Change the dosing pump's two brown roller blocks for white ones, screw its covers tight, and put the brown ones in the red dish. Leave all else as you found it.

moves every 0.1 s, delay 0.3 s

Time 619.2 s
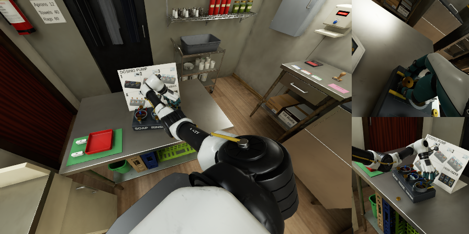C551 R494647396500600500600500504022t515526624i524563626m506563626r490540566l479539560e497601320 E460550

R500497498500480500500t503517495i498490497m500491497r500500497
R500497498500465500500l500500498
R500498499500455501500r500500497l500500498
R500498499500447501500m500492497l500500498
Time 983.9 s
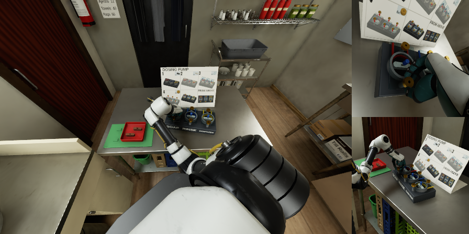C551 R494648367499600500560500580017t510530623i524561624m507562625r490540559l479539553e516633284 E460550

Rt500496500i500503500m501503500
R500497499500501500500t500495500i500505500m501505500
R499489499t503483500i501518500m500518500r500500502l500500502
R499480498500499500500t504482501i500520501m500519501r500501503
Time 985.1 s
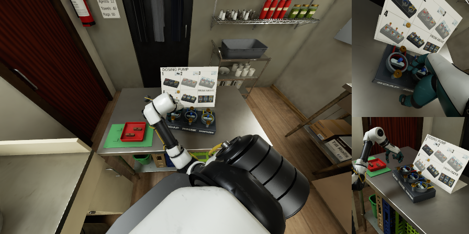C551 R494631356499600500535500594060t514509624i524584625m507584626r490540565l478539557e514634280 E460550

R499493491500493500500
hold
R499499499
R499499499
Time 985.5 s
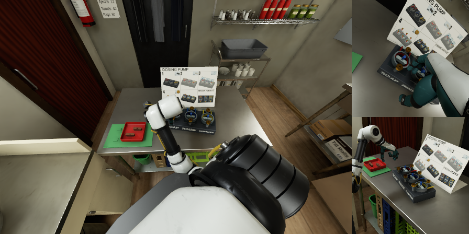C551 R495626348500600501514499599060t515509624i524584625m507584626r490540566l479539559e514635274 E460550

hold
hold
hold
hold
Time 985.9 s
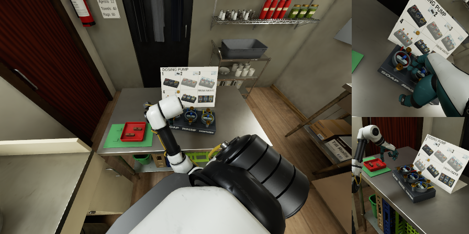C551 R495626347500600501513499599060t515509624i524584625m507584626r490540566l479539559e513635274 E460550

hold
hold
hold
hold
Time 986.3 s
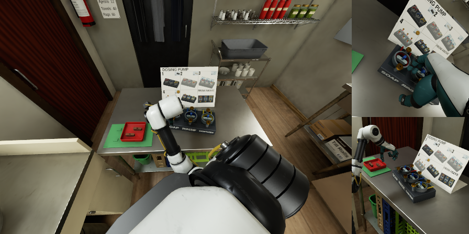C551 R495626347500600501513500599060t515509624i524584625m507584626r490540566l479539559e513635274 E460550

done
